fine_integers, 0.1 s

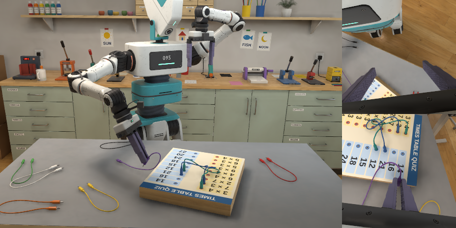R 612 -377 130, 38 29 -88, 63 -77 2, 10. L 276 128 413, 0 0 -100, 0 100 0, 128. Base. Camera 1597 -873 660, -81 50 -30, 53 85 1
61186,-37710,12956,-27417,-9867,-6979,1029,27649,12848,41264,3,-31413,27,12800,0,0,0

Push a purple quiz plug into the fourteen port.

65522,-34536,13763,-25739,-9211,-10012,18,27678,12860,41246,4,-31408,22,12800,-3,-1,-2
